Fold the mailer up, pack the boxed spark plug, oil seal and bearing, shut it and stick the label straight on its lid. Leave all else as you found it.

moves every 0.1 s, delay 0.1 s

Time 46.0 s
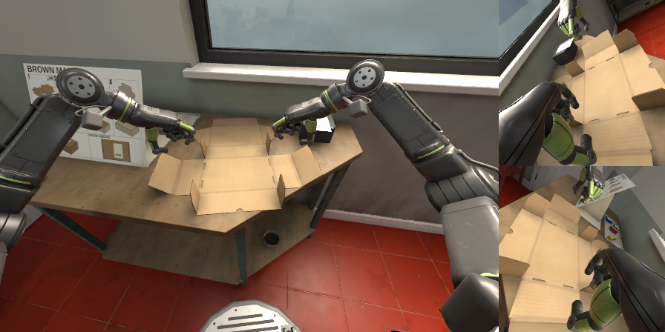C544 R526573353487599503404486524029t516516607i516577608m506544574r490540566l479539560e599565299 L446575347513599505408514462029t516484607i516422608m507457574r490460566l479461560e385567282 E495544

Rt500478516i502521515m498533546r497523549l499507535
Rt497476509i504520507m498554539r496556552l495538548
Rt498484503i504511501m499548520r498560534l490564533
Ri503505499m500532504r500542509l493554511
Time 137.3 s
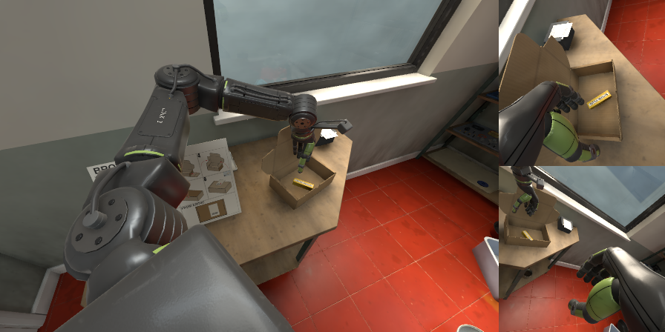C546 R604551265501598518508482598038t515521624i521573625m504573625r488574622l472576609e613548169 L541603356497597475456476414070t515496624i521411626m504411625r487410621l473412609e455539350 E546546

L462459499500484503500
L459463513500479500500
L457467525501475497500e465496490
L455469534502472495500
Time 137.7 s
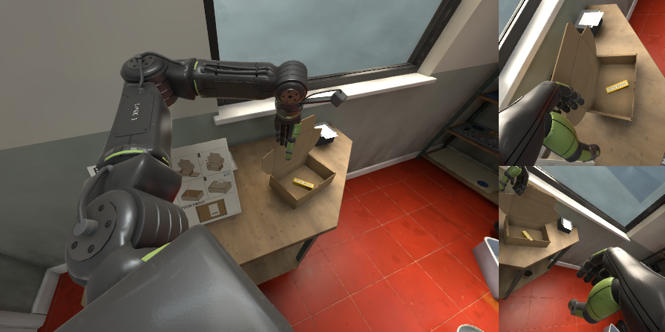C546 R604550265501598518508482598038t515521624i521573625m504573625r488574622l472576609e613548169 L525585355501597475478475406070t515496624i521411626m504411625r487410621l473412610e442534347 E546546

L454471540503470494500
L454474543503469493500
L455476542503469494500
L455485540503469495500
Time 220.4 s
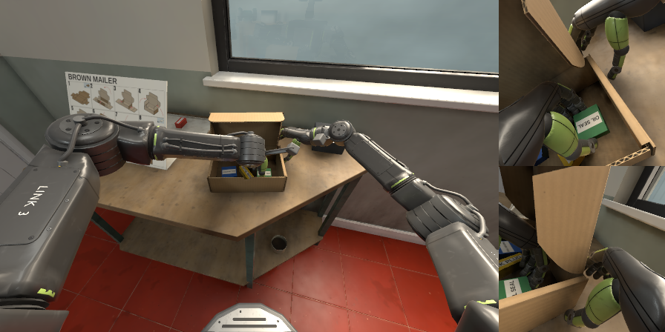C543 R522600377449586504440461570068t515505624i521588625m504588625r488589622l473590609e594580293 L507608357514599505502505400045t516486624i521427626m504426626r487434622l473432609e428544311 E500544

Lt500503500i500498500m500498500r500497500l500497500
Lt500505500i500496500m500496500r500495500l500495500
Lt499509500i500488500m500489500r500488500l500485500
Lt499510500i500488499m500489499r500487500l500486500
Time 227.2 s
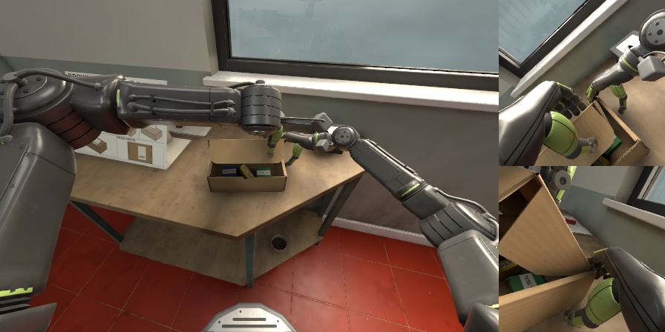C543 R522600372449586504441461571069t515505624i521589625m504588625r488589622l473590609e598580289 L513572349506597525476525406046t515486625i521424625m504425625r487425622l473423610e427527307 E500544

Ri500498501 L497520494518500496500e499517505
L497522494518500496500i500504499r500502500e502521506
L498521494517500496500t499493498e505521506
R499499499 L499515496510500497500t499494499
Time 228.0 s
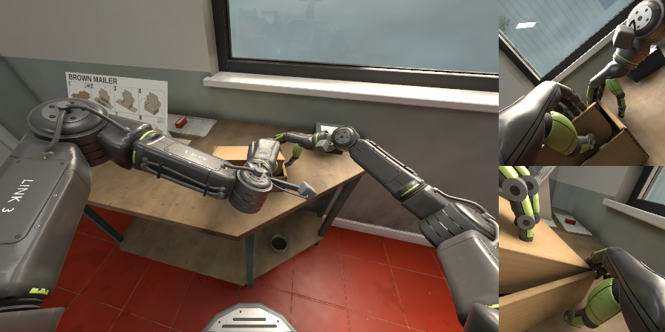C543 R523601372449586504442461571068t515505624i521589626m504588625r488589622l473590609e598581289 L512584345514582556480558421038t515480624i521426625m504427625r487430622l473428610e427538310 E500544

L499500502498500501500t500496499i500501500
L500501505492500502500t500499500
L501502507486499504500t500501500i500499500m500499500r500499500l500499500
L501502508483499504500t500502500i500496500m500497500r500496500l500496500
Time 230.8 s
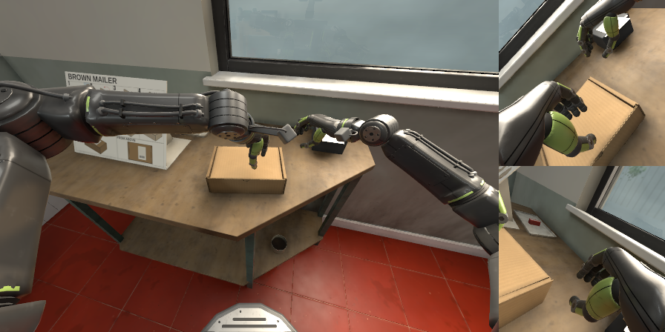C543 R540582372457585531463452580029t515528623i521570625m504573625r488572622l473574609e613571278 L501579345503600507458508410038t515480625i521427625m504427625r487426622l473424609e413530304 E500544

R517484488511522498500t500498501i500499500m500501500 L469485511498514500500
R518485490511522498500t501509499i500494499m500497500 L468486511498514500500
R519487491510522498500t499494502i500504501m500500501 L466487511498514501500e478505488
R520489492510522498500 L464487511499515501500e481505489
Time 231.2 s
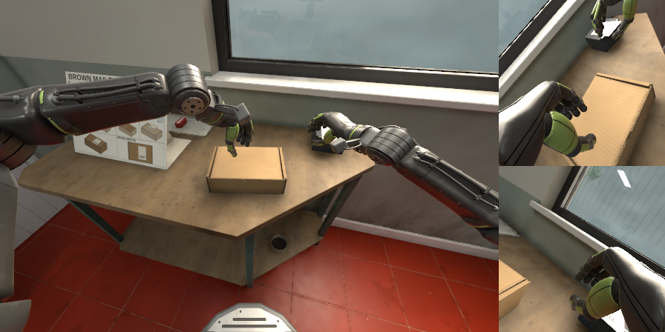C543 R548576367473579555487440579027t516527624i521567625m504571625r488571622l472573609e618573270 L488574350504600504440505420038t515480625i521427625m504427625r487426622l473424609e401532299 E500544

R520491494510522498500 L462487512499516501500e483507490
R521493495510522498500 L460487512498516501500e486510492
R521495496510522498500 L459487512498516501500e490508494
R521497497510522498500 L460488512498516500500e494507497
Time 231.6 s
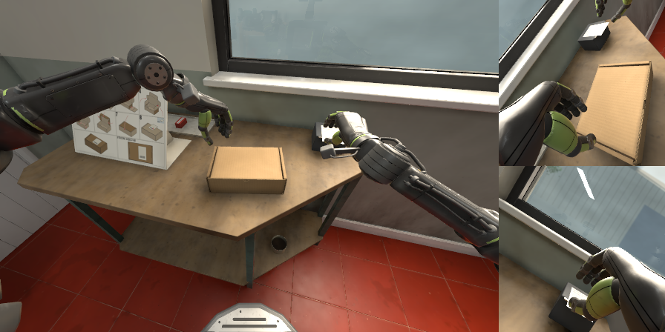C543 R558571365495569572510428569031t515524625i521570625m504570625r488571622l472573609e616579268 L472568355503600500424502435038t515480625i521427625m504427625r487426622l473424609e394535294 E500544

R519502498509520498500 L464489511499515500500e499505501
R516509500507517498500 L470491509499512501500e502501502
R511523503504511498500 L482494505499507501500
R506532505 L493497501500503501500
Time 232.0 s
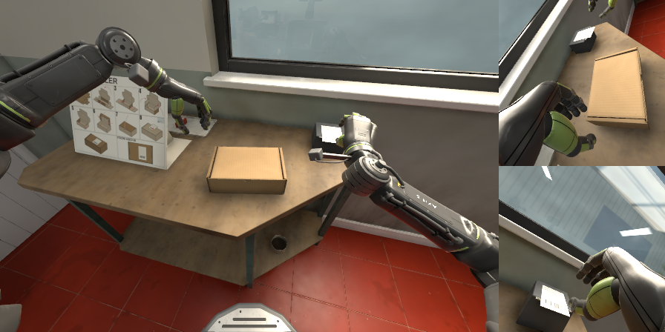C543 R567572364518558579527420553032t515524625i521570625m504570625r488571622l472573609e612586270 L456564360502600497412501453038t515480625i521427625m504427625r487426622l473424609e392537294 E500544

R503522504 L498499499
R501507501
R500500499
hold
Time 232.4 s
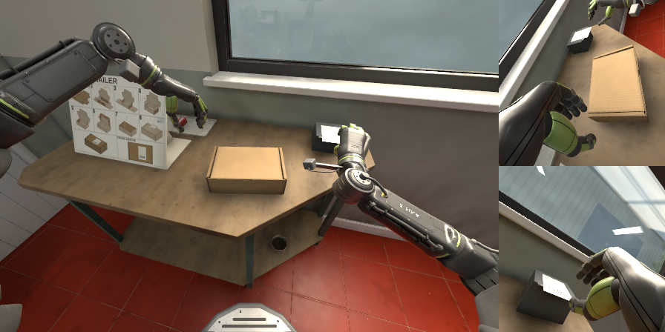C543 R569581366521557579528419551032t515524625i521570625m504570625r488571622l472573609e611590268 L454564361501600497410500456038t515480625i521427625m504427625r487426622l473424609e392537294 E500544

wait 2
L501499499
hold
L501498499
hold
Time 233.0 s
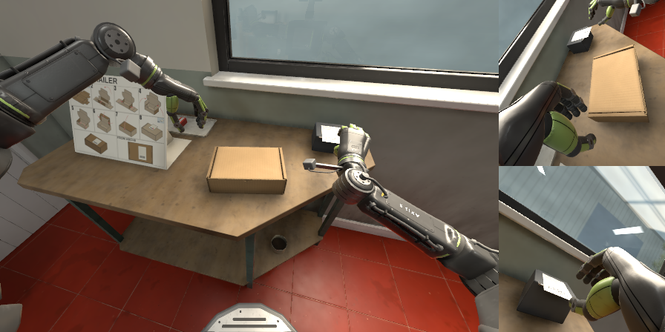C543 R569581366522557579528419551032t515524625i521570625m504570625r488571622l472573609e611590268 L455564361501600497411500455038t515480625i521427625m504427625r487426622l473424609e392537294 E500544

hold
hold
R502508508
R504517517
R505520520500499500500e495504504
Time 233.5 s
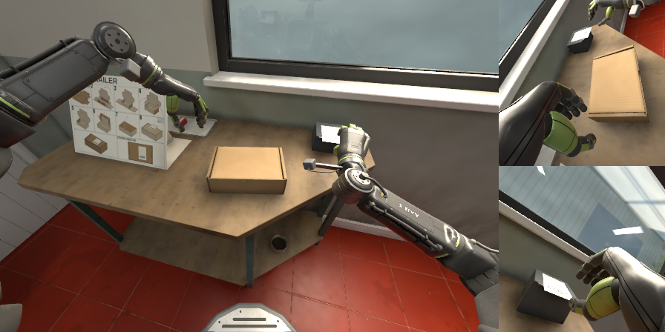C543 R569582368522557579528419551032t515524625i521570625m504570625r488571622l472573609e610591268 L455563361501600497411500455038t515480625i521427625m504427625r487426622l473424609e393537294 E500544

R505518520t500504500i500495500m500495500r500495500l500495500e496502504
R505512519t500506499i500497500m500499500 L500499499
R504507518t500504500i500496500m500496500
R504503517t500505499m500499500
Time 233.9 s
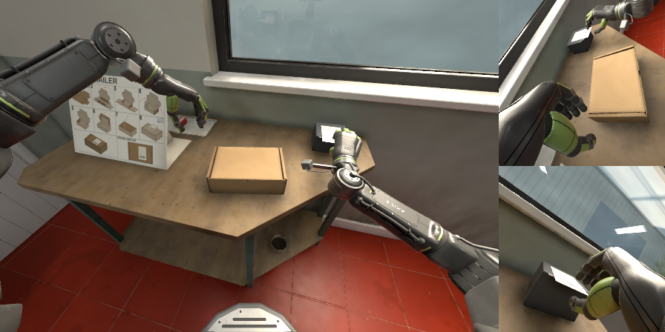C543 R572590377521558579528419552026t515527625i521567626m504568625r488568622l472569609e608592270 L455564361501600497410500455038t515480625i521427625m504427625r487426622l473424609e393537294 E500544

R505502515t500499500i500499500m500499500
R503500509t500499500i500499500m500499500
hold
hold
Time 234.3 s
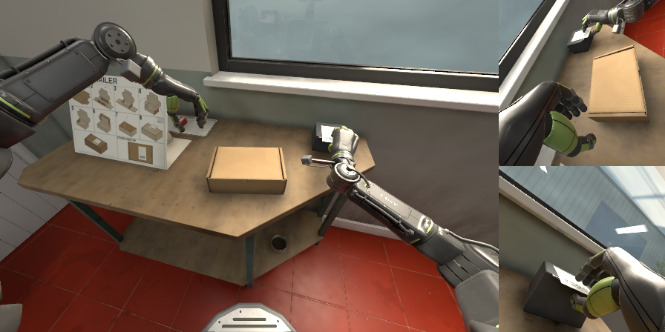C543 R573592383521558579528419552023t515529624i521566626m504567625r488566622l472568609e605593273 L455564361501600497411500455038t515480625i521427625m504427625r487426622l473424609e393537294 E500544

Rt500504500i500494500m500495500r500494500l500495500
hold
Rt500505500i500494500m500495500r500494500l500495500
Rt500504500i500494500m500495500r500494500l500495500
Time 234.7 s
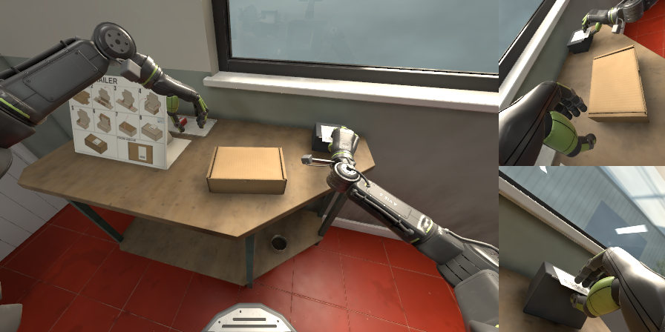C543 R573592383521557579528419552015t515531624i521561626m504562625r488561622l472564609e605593273 L455564361501600497411500455038t515480625i521427625m504427625r487426622l473424609e393537294 E500544

Rt500504500i500494500m500495500r500494500l500495500
Rt500504500i500494500m500495500r500494499l500495500
Rt500504500i500494500m500495500r500494499l501495500
Rt500505500i500498500m500500499r500499499l501495500
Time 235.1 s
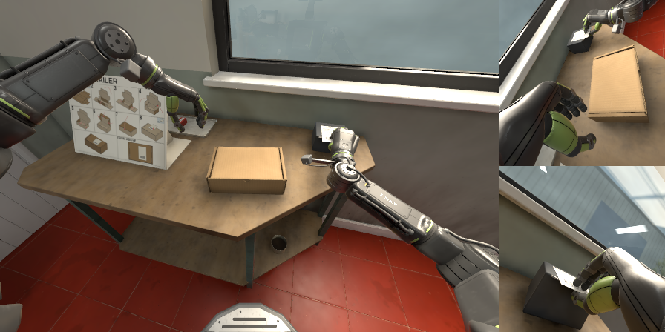C543 R573591383521557579528419552007t515535625i521555626m504557626r487556622l472558609e605593273 L455564361501600497411500455038t515480625i521427625m504427625r487426622l473424609e393537294 E500544

R500500500t500502499i500497499m500498499r500499500l500493500
Rt501507498i500495498m500498499r500498499
Rt501509497i500495498m500497499r500499500l500496500
Ri500497498
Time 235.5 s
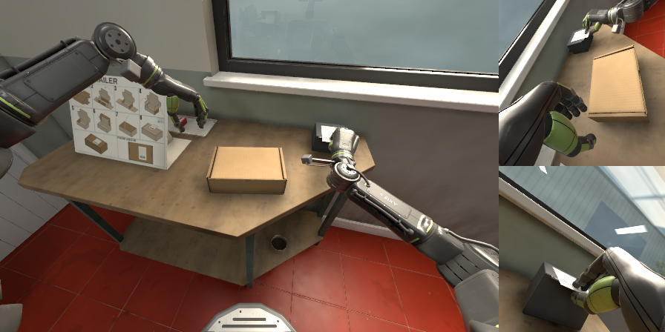C543 R573591384521557579528419551004t515535625i521552626m504556625r487554622l472551609e605593273 L455564361501600497410500455038t515480625i521427625m504427625r487426622l473424609e393537294 E500544

Rr500499500
Rt501509497i499496498
Rt501509497m500497499r500498499
R500501499t501510497i499495498
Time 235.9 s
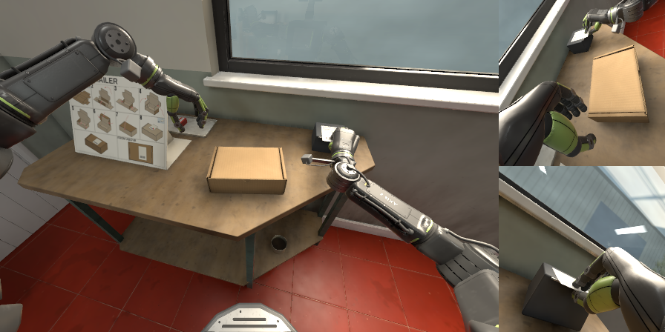C543 R573591384521557579528418551002t515537624i521552626m504555625r487554622l472550609e605593273 L455564361501600497411500455038t515480625i521427625m504427625r487426622l473424609e393537294 E500544

R500497499r501497499
R500492499
R500488498
R499484497i500495498m500497499r500499499l500499500
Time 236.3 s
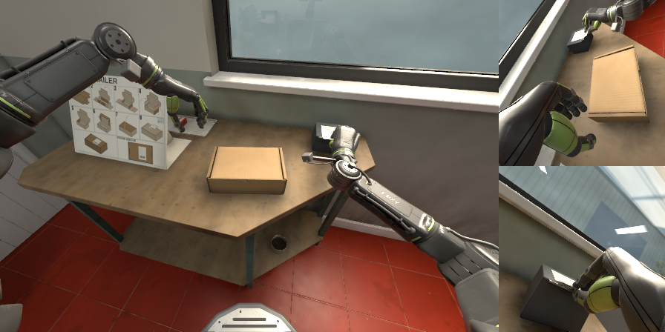C543 R573589384521557579528419552000t515539624i520550625m504554625r488553622l472550609e605592273 L455564361501600497410500455038t515480625i521427625m504427625r487426622l473424609e393537294 E500544

R498480494
R498478492e506490502
R498478490
R497477489
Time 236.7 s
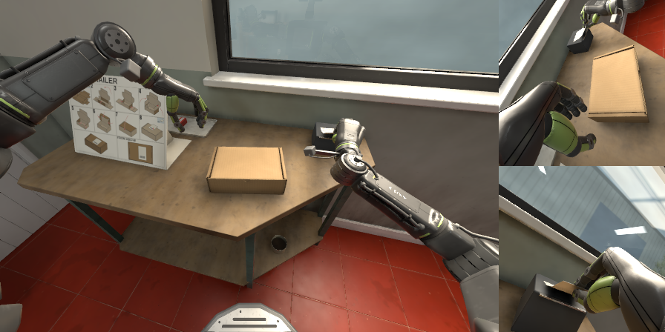C543 R573581381521557579528419552000t515539624i521549625m504553625r488552621l472549609e607589274 L455564361501600497411500455038t515480625i521427625m504427625r487426622l473424609e393537294 E500544

R497474488
R497472488
R497470488
R497471489
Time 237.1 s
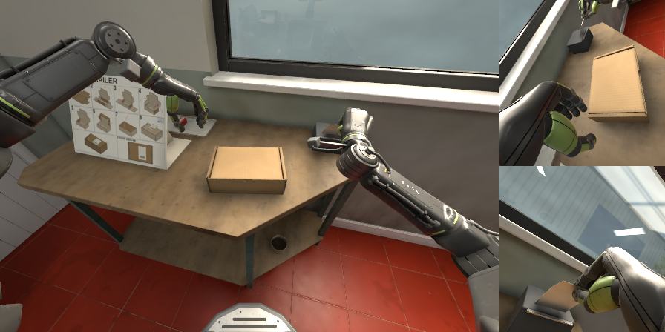C543 R571570376521557579527419552000t515539624i521549625m504553625r488552621l472549609e609586275 L455563361501600497411500455038t515480625i521427625m504427625r487426622l473424609e393537294 E500544

R498481493e503491503
R499493497
hold
hold
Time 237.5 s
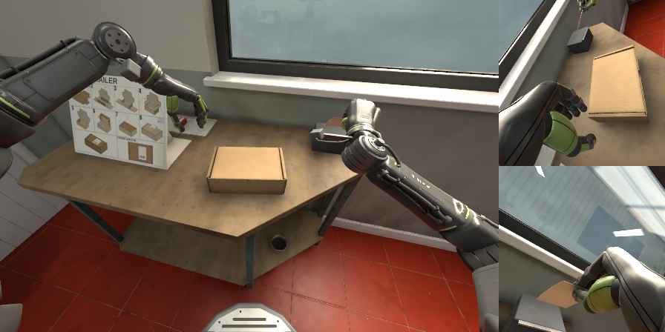C543 R571564374521557579527419552000t515539624i521549625m504553625r488552621l472549609e610582276 L455564361501600497411500455038t515480625i521427625m504427625r487426622l473424609e393537294 E500544

hold
R478497486500498501500 L505504502500504500500
R456494473500496501500i500498499r500501500 L511508506500508500500
R447492469500495500500e480509518 L513510507500509500500
